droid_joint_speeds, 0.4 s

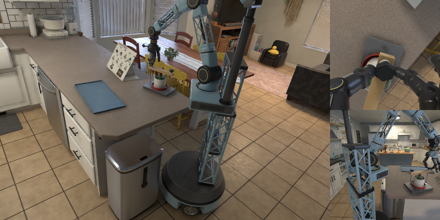R joints 46 22 10 110 -6 47 69, 536 -364 240, 1 -1 -100, -20 -98 1, 31, tips 0 -29 176, 30 95 176, 0 26 178, -30 97 175. Torso joints 629. Base. Camera 249 1515 923, 6 -85 -52, -99 -13 10

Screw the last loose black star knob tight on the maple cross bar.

[-0.33, -0.01, -0.40, 0.00, 0.21, 0.00, 1.48, 0.89, 0.000, 0.000, 0.000, 0.000, 0.000, 0.000, 0.000, 0.004, 0.000, 0.000, -0.007, 0.003, 0.000, 0.000, 0.000, 0.000]
